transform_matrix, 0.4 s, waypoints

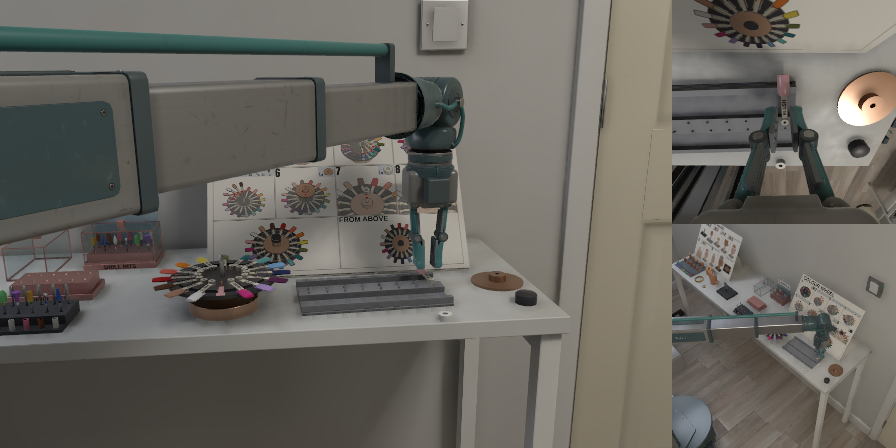R 694 -538 47, 0 0 -100, 5 -100 0, 13. Base. Camera -156 -327 323, 96 -9 -25, -9 -100 -1
matrix: 0.999 0.047 0.001 0.694 0.047 -0.999 0.000 -0.538 0.001 0.000 -1.000 0.047; gripper: 0.013
base: 0.000 0.000 0.000

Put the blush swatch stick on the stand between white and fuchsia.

matrix: 0.999 0.044 0.000 0.694 0.044 -0.999 0.002 -0.538 0.000 -0.002 -1.000 0.029
